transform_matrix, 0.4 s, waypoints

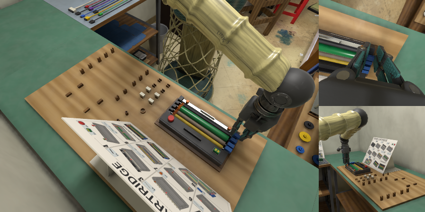R 657 420 78, 0 0 -100, 15 99 0, 21. Camera 986 290 585, -45 -26 -85, -51 86 1
matrix: -0.989 0.149 -0.002 0.657 0.149 0.989 0.003 0.420 0.002 0.003 -1.000 0.078; gripper: 0.021

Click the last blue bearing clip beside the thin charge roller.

matrix: -0.989 0.149 -0.001 0.657 0.149 0.989 0.004 0.420 0.002 0.003 -1.000 0.068; gripper: 0.000
